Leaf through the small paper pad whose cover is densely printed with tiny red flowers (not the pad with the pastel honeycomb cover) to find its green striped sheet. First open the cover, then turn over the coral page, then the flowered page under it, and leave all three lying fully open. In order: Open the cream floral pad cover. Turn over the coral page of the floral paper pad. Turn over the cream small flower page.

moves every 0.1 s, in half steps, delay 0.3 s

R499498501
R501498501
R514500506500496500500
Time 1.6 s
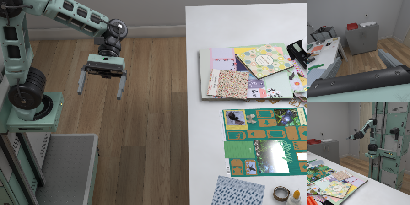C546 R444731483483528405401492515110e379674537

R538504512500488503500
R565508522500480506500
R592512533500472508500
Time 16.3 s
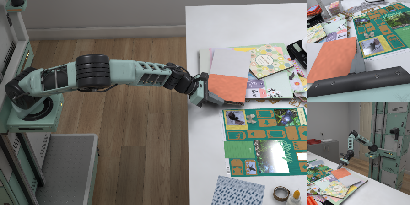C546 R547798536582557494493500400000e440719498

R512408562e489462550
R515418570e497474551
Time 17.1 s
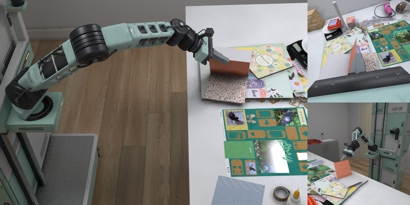C546 R553767560582557494492500400000e438706515

R518514586e534536559
R513516569
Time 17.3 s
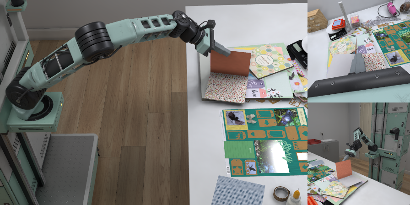C546 R555766569582558494492500400000e441708521

R503510524
R492504473
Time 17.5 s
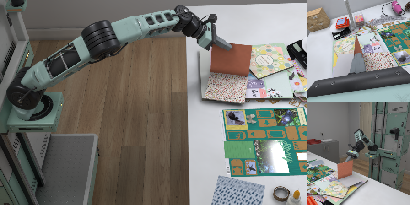C546 R557767579582558494493500400000e445712527

R483500430
R478506410e471472435
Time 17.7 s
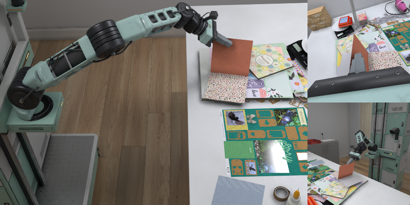C546 R558769585581558494492500400000e448715533

R476512398e469474429
R476518398e468478432
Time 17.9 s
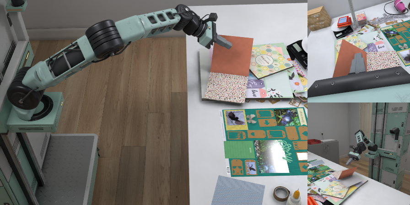C546 R557769580582557494492500400000e447715532

R476524401e469482439
R477534402e474490440
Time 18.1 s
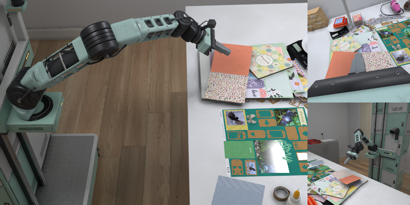C546 R556770573582557494492500400000e444711525

R478544410e480500445
R481554415e489512446
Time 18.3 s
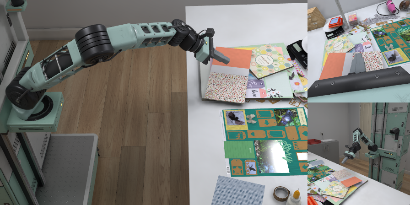C546 R553772560582557494493500400000e441709519

R483572427e499528448
R486578445e508538452
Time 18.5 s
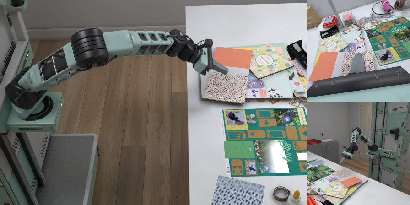C546 R551776550582557494492500400000e438708512

R490564468e513536467
R495536486e510524481
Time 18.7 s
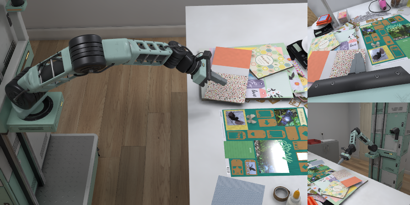C546 R549783542582557494492500400000e437709507

R497516497
hold
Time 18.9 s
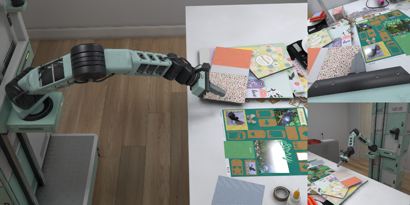C546 R548791537582557494493500400000e437713502

hold
hold
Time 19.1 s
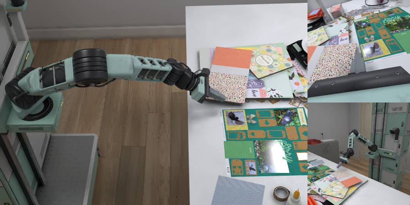C546 R547794536582557494493500400000e439715499

hold
R496512504500502500500
R493526507500504500500
R494534508
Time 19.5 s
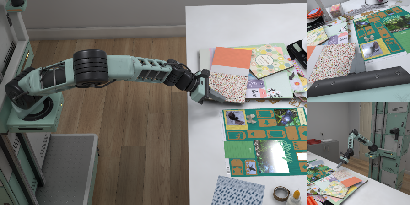C546 R548795535582557494492500400000e439716499

R500528508
R501518510
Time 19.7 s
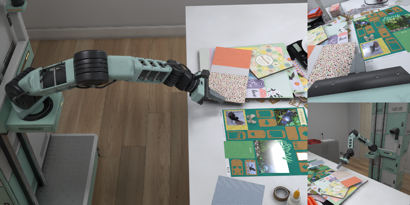C546 R547796536582557493492500400000e439717499

R501506510
R501498510
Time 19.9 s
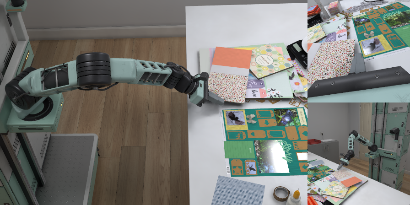C546 R547800536582557492491500400000e441719499

R501496510
R499494511
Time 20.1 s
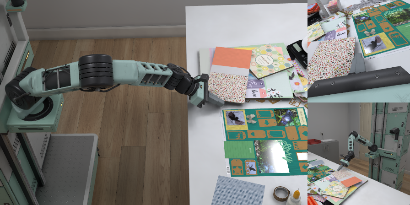C546 R547802538582557493491500400000e442721499

R500490508
R501482510
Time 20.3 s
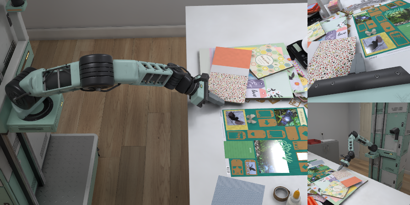C546 R547802538582557492491500400000e443721500

R501470510
R502446517e488472516
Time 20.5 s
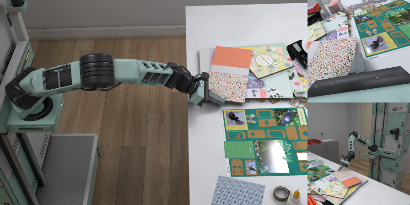C546 R548802539581557492491500400000e443721500

R504424526e482460524
R508408539e481454536
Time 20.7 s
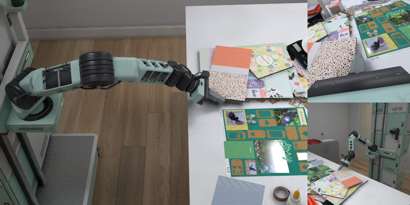C546 R548800540582557492491500400000e443720501

R510406547e485456543
R512406562e492466548
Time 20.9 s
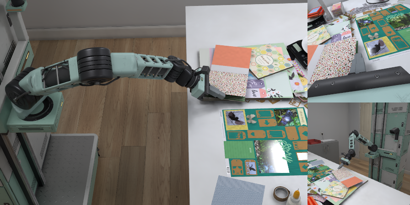C546 R548794542582557492491500400000e441717503

R515414570e499478549
R517430579e510494550
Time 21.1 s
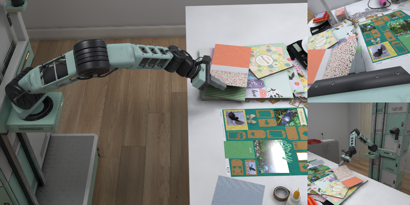C546 R549785546582557492491500400000e439713506

R520446582
R519466585
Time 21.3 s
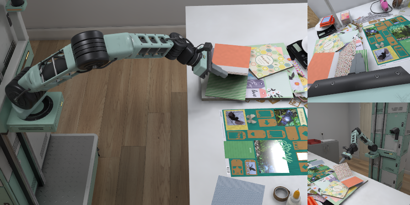C546 R550777550582557492491500400000e438709511

R521482589
R522498590
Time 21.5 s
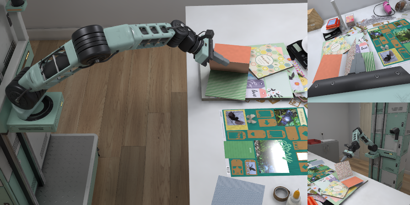C546 R553769560581558493491500400000e439708516

R522510590e539542562
R518514586e536544559
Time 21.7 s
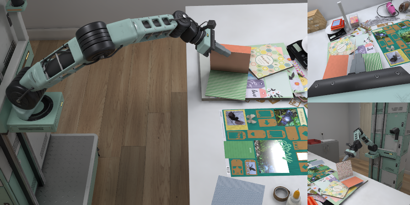C546 R555766569581558492491500400000e441709522

R516516575
R509508546
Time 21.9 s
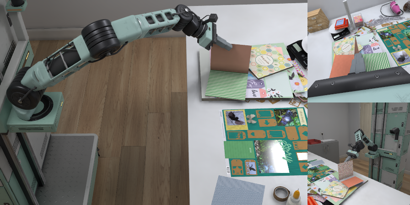C546 R558766578581558492491500400000e445712528

R503502516
hold
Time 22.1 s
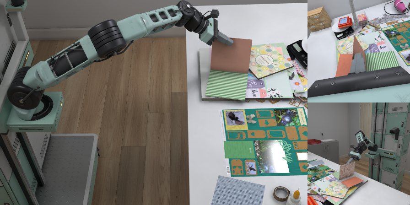C546 R560768587581558492491500400000e449716534

hold
hold
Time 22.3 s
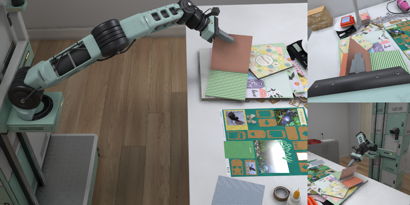C546 R561769590581558492491500400000e450719539

hold
hold
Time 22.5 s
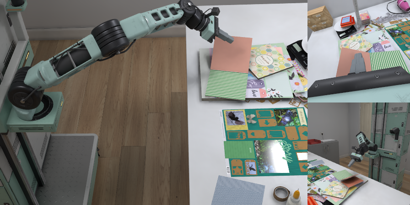C546 R561769591582557492491500400000e451719539

R497496497
hold
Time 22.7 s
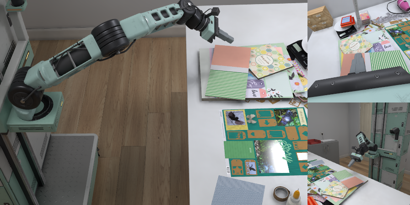C546 R561769591582557492491500400000e451719539

hold
hold
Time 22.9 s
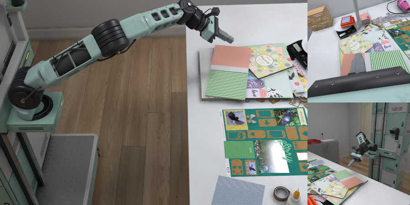C546 R561769591582557492491500400000e451719539

R479486503500500500540
R456472505500500500540
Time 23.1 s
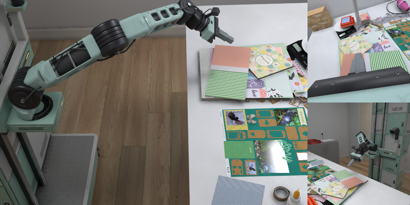C546 R561769590582557492491500400000e450719539

R432456508500500500540
R423452507500500500540e456442481
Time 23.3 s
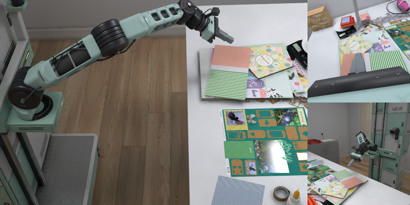C546 R560769590582557492491500400000e450719539

R429454507500500500540
R447468504499500501540
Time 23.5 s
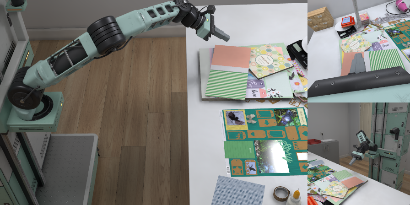C546 R555766591582557492491500400000e448715538

R470482503499500501540
R489492502500500500540
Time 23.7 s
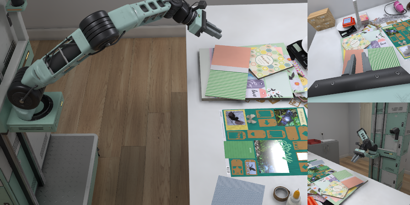C546 R547761591582557493491500400034e443709536

R497498500500500500530
hold
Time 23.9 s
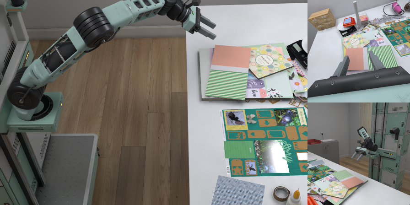C546 R543758592582557492491500400059e440705535

hold
hold
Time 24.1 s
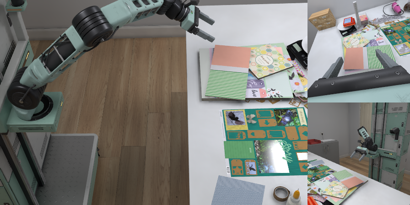C546 R542758592582557492491500400110e439704535

hold
hold
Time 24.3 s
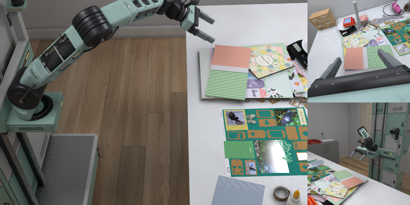C546 R542758592582557492491500400110e439704535

hold
hold
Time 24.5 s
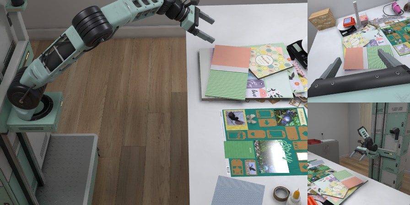C546 R542758592582557492491500400110e439704535

hold
hold
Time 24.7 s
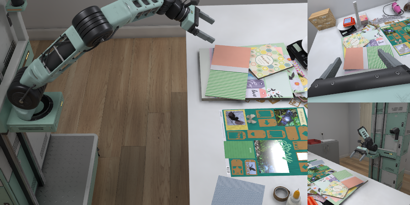C546 R542758592582557492491500400110e439704535

hold
hold
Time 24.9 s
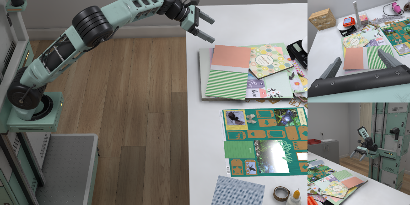C546 R542758592582557492491500400110e439704535

done
